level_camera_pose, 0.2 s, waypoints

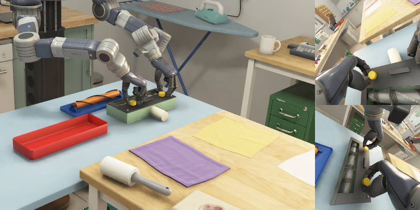R -42 700 1702, 0 100 0, 91 0 41, 19, tips 14 27 124, 24 60 125, 6 61 124, -10 42 56, -22 42 51. L 75 701 1824, 0 100 0, -92 1 40, 8, tips 11 -37 122, 23 -60 124, 6 -58 123, -10 -42 56, -22 -42 51. Base. Camera 768, 3 38 92, 100 -7 0
R489675675500600500591500541019t500500500i500500500m500500500r500500500l500500500 L519675706500600500408501540008t500500500i500500500m500500500r500500500l500500500 B500500500

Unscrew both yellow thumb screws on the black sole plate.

R490675677500600500577500564004t503516496i499497499m500497499r500501499 L517675705501600500401501516000t505492498i500505499m500502500
